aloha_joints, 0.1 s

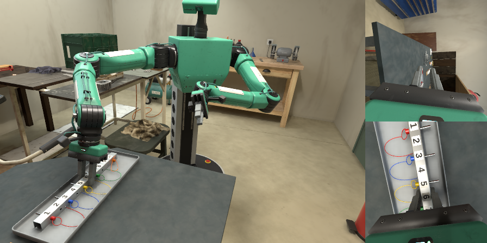R joints 87 66 -102 71 82 -64 44, 665 -632 20, 23 -16 -96, -58 -81 0, 25. L joints 66 -2 -81 96 -7 -72 148, 621 -234 180, 89 -41 -21, 7 -33 94, 22. Torso joints 573. Camera 1322 -560 501, -86 32 -40, 33 94 5
[1.147, -0.027, -1.417, 1.676, -0.124, -1.251, 2.583, 0.20, 1.522, 1.143, -1.772, 1.232, 1.430, -1.121, 0.775, 0.23, 0.573]

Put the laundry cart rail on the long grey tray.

[1.147, -0.027, -1.417, 1.676, -0.125, -1.251, 2.583, 0.20, 1.522, 1.143, -1.771, 1.230, 1.432, -1.122, 0.773, 0.38, 0.574]
